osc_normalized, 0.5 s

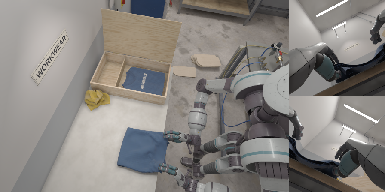R 427 8 902, 98 16 -14, 14 1 99, 36, tips 22 31 152, 30 86 154, 6 90 154. L 428 223 903, 98 -17 -14, -14 2 -99, 35, tips 22 -32 152, 29 -86 154, 6 -89 154. Base. Camera 572 498 2146, 5 -54 -84, -98 -19 6

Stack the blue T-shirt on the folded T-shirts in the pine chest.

[0.003, 0.001, 0.002, 0.000, 0.000, 0.000, 0.29, -0.003, -0.020, 0.002, -0.002, 0.016, 0.004, 0.000, 0.000, 0.000, 0.002, -0.001, 0.003, 0.000, 0.000, 0.000, 0.29, -0.002, 0.027, 0.002, 0.000, -0.016, 0.004, 0.000, -0.012, 0.004, 0.000, 0.000, 0.000]
